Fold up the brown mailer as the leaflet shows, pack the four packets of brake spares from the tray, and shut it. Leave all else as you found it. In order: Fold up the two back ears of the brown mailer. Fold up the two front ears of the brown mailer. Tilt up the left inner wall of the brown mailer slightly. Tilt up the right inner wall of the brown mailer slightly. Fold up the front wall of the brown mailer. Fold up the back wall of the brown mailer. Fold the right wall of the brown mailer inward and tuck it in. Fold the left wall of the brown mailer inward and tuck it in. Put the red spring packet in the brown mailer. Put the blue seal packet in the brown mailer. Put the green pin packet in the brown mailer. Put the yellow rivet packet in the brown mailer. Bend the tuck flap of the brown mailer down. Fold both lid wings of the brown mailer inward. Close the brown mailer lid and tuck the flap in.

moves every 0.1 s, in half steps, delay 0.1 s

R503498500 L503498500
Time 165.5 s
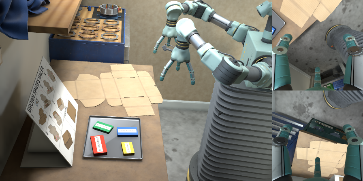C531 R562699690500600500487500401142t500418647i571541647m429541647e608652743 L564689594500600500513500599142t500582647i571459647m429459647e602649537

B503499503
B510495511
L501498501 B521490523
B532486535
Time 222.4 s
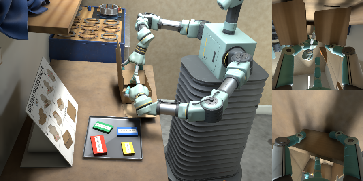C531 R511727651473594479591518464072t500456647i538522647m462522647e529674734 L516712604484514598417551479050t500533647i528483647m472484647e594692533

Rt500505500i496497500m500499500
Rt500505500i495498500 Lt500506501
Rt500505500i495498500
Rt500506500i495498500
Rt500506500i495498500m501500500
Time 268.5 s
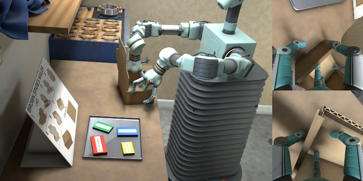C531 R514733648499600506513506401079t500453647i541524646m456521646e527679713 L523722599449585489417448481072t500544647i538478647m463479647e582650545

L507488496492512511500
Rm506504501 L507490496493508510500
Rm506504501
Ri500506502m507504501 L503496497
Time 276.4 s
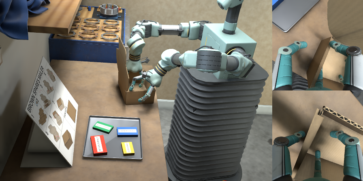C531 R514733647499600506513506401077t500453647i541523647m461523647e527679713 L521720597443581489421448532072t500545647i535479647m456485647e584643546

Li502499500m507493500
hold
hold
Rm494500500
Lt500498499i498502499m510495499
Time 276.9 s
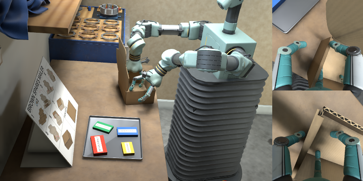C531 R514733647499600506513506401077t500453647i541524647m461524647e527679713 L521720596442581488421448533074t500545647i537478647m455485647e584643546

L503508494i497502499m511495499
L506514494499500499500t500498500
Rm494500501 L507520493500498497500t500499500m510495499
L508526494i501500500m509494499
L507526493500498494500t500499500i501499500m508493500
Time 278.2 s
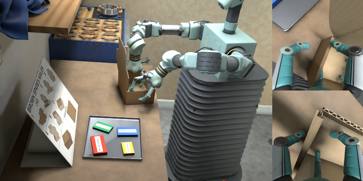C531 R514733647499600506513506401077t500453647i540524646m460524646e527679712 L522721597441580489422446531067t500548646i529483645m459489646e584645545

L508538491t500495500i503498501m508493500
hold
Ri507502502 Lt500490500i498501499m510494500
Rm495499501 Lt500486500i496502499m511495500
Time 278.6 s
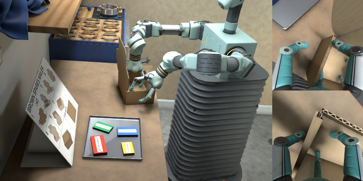C531 R514733647499600506513506401077t500453647i539523647m460523647e527679712 L522722597441580490421445529072t500553646i533481646m461489645e584646545

Ri507502501 Lt500485500i495502499m511496500
Lt500485499i496502499m510497499
Ri504499501m497498500 Lt500488499i495503499m511499499
Ri501497501m498498500 Lt500488498i494504498m512500498
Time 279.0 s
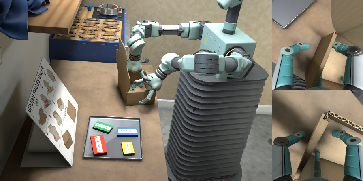C531 R514733647499600505513505401084t500453647i545527647m456524647e527679713 L522725597443582489420448530060t500545646i528483645m467488645e583647546

Ri499495501m500498500 Lt500488499i493504499m513501498
Ri497494501m501498500 Lt500489498i494503499
Ri496493501m502498500 Lt500493499i499501500m508500499
Ri495492502m503498501 Lt500497500i503499502m505499500
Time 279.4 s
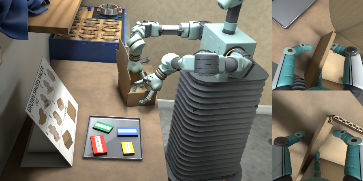C531 R514733647499600505513505401084t500453647i546528646m456524646e527679713 L523726596444582489419449530045t500537646i521487644m472488645e583647546

Ri495492501m503498501 Lt500500501i506497502m502497500
Ri494491501m503499501 Lt500501501i506497502m501497501
Ri494491501m504499501 Lt500501500i505497501m500496501
Ri493490501m505499501 Lt500501500
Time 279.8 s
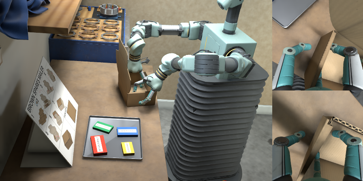C531 R514733647500600505512505401083t500453647i545527647m456523646e527679712 L523726596444582489419449530049t500537646i526485645m472488645e583647546

Ri492490501 Lt500501500
Ri491489501m506500501 Lt500507500i499500500m501500500
Ri490489501m507500501 Lt500527500i499500500m501500500
Ri489488500 Lt500526499
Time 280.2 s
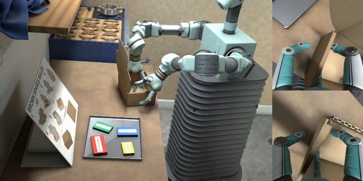C531 R514733647499600505512505401082t500453647i545526647m457522647e527679712 L523726596444582488419449530055t500542647i528484646m470488646e583647546

Rm508500500 Lt500526497m501499500
Ri488488499m508501500 Lt500507499
Ri489491499m509501500 Lt500498501
Lt500491502
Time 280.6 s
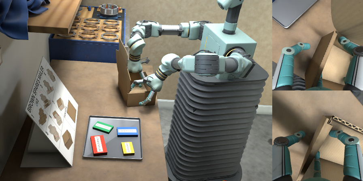C531 R514733647499600506512506401077t500453647i540520646m457523647e527679712 L523726596444582488419449530072t500568645i527484646m469489646e583647546

Ri492496500 Lt500494501
Ri495498500m509500500
Ri497500501m509500500
Ri499502501m509500500 Lt500501500
Ri501504501
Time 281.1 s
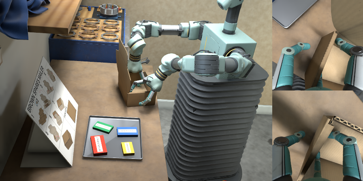C531 R514733647498600506512506401073t500453647i535517645m459524646e527679713 L523726596444582488419449530068t500561647i527484646m470489646e583647546

Ri502505502m510500500
Ri503506502
Ri503507502m510499500
Ri505508502 L501494504500498500500
Ri506509503m506498501 L504484510503492500500
Ri508510503m503498501 L507472516506484503500
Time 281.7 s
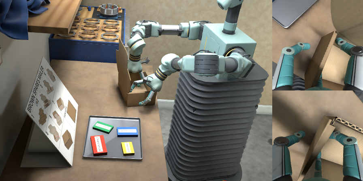C531 R514733647498600506512506401070t500453647i534518645m464524646e527679713 L523726596444582488419449529068t500561647i527484646m470488646e583647546

Ri509511502m502498501 L509468517511478506500
Ri510512502m501498501 L510470513517470508500
Ri511513502m500497501 L510480510523464511500
Ri512514502m499497501 L509490506527460513500
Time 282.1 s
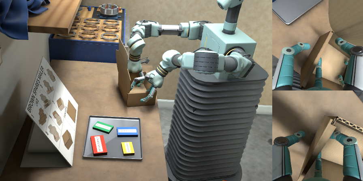C531 R514733647498600506512506401070t500453647i535518646m465525646e527679713 L524722598444582486418446518068t500561647i527484646m470488646e582645547

Ri513515502m498497501 L507500504528458511500e496524493
Ri513514502m498497501 L506506503528462508500e496524496
Ri513513501m497497501 L503510503521472504500
Rm497497501 L501508504514482503500
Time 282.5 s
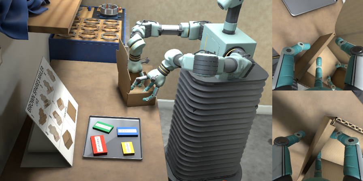C531 R514733647499600506513506401074t500453647i538523646m464524646e527679713 L525721599442580486420440491068t500561647i527484646m470488646e582648546

Ri511510501m496497501 L500506503
Ri510509502m495497502
Ri508507502m494497501
Ri507506502
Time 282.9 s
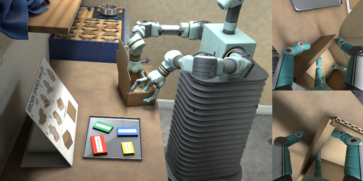C531 R514733647499600506513506401078t500453647i543527646m463523646e527679713 L525722599442580486422440481068t500561647i527484646m470488646e581650546

Ri505504502m494497501
Ri503502502m494497501
Ri500500502m495498501 L500500497
Ri499499502m496499501 L500500494499500501500
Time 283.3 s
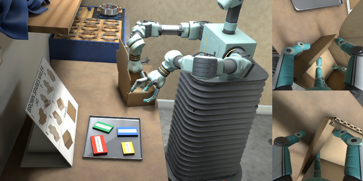C531 R514733647500600506513506401083t500453647i547529647m460521647e527679713 L525722599442580486422440481068t500561647i527484646m470488646e581650546

Ri497498501m497500501
Ri496497501m497501501 L500500497
Ri495496501
Ri493495501m498502501
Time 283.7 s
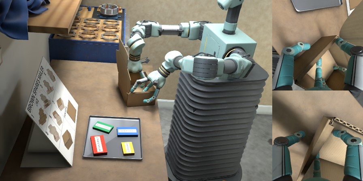C531 R514733647500600506513506401083t500453647i547529647m458520647e527679713 L525722598441580486422440481068t500561647i527484646m469488646e582651545

Ri492494500m499503500
Ri491493500
Ri490492500m500504501 Li492505502m503496501
Ri489491500 Lm510499502
Ri488490500m501505501 Li491505501
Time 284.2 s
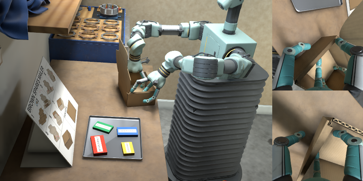C531 R514733647500600506512506401083t500453647i546528647m457520646e527679713 L525723598441580486423440481066t500561647i525486647m470486647e582651545

Ri487489500 Li492505499
Ri487490500m502506501
Ri488491500m502506501
Ri490492500m502507501
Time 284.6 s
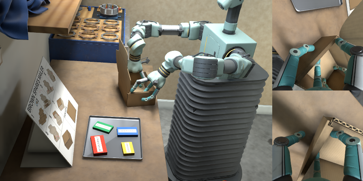C531 R514733647499600506512506401077t500453647i540523646m458521646e527679713 L525723598441580486422440481056t500561647i516491647m476486649e582651545

Rm502507501
Ri494496500m503507501
Ri497498501
Ri499499501m502507501
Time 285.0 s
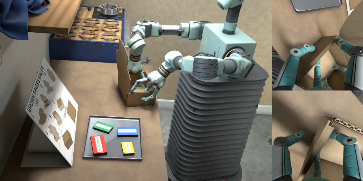C531 R514733647498600506512506401072t500453647i534518646m459522646e527679713 L525723599441580486422440481055t500562647i515492647m476486649e581651545

Ri501501502
Ri503502502m502507502
Ri504503502
Ri505504502
Ri506505502
Ri507506502m501507501 Lm510506498
Ri508507502 Lm508505501
Ri509507502
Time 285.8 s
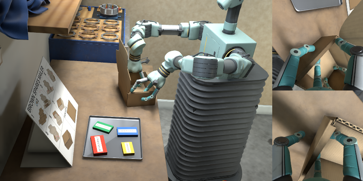C531 R514733648498600506512506401072t500453647i535519646m461523647e527679713 L525723599441580486422440481053t500562647i515492647m479487649e582651545

Ri510508502
Ri511508502
Ri512509502m500506501
Ri513510502
Ri514510502m499505501
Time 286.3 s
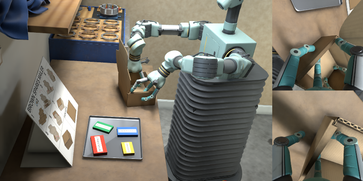C531 R513733648498600506512506401073t500453647i535520646m461524647e527679713 L525723599441580486422440481051t500562647i515492647m481489651e582651545

Ri515511502
Ri516512502
Ri517512502m498505502
Ri518513501m498504501
Ri517512501m497504501
hold
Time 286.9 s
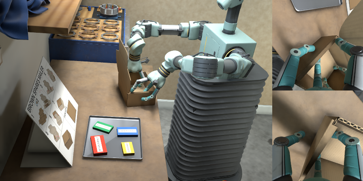C531 R513733648498600506512506401077t500453647i541524646m461524647e527679713 L525723599441580486422440481051t500562647i515492647m481489651e582651545

hold
Ri511507502m497504501 Li498501500m513508496
Ri508505502 Lm517510492
Ri506503502
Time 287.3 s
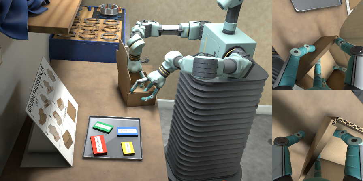C531 R514733648499600506512506401083t500453647i547529647m460524647e527679713 L525723599441580486422440481046t500562647i514492647m487493649e582651545

Ri504501501
Ri503500501
Ri502499501m497504501
Ri501498501
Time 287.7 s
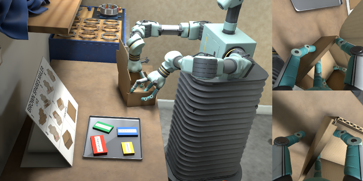C531 R514733648500600506512506401082t500453647i546529647m460523647e527679713 L525723599441580486422440481042t500562647i514492647m491496647e581651545

Ri499497501 L501498499
Ri498496501m497504500
Ri497496501
Ri496495501
Ri496494502
Ri495493501
Ri494493501m499505501
Ri493492501m499505501 L501500499
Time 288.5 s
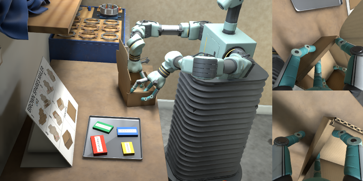C531 R514733647500600506512506401082t500453647i545527647m458523646e527679713 L525723599441580486422440482042t500562647i513492647m490496647e581651545

Ri492492501 L501504499
Ri492491501m500504502 L501510499
Ri491491501m501503502 L503514497499498499500
Ri490490500 L503518497
Ri490490500m502502501 L504522496t500501500
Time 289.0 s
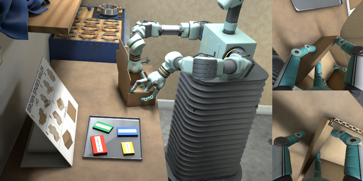C531 R514733647499600506512506401082t500453647i544526647m457525647e527679713 L525723599441579486423439482043t500563646i513493647m491498646e581651545

Ri490490500m503501501 L504522496
Lt500499501
Rm503499500 Lt500496502i500499500
Ri496497500 L501514496
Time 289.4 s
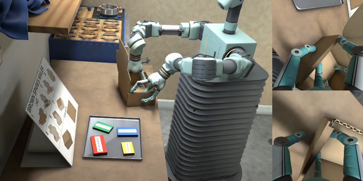C531 R514733647499600505512506401076t500453647i538519646m458526647e527679713 L525725599440579485424438481045t500567646i514493647m491501645e580653546

Ri497499500m503498500
Ri499502501m504497501
Ri500503502
Ri501505502m504496501
